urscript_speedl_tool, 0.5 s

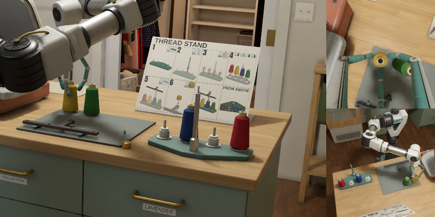R -301 424 1853, 1 95 31, 85 16 -50, 47, tips 0 -32 199, 25 15 198, -25 15 198. Base. Camera 1414, 1 25 97, 100 -6 0

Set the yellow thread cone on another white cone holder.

speedl(in_tool([0.000, 0.000, 0.000, 0.00, 0.00, 0.00]), a=5)
rq_move(191)
set_thumb([0.000, 0.013, 0.001])
set_index([-0.009, -0.004, 0.000])
set_middle([0.010, -0.007, 0.001])
set_base([0.000, 0.000, 0.000])
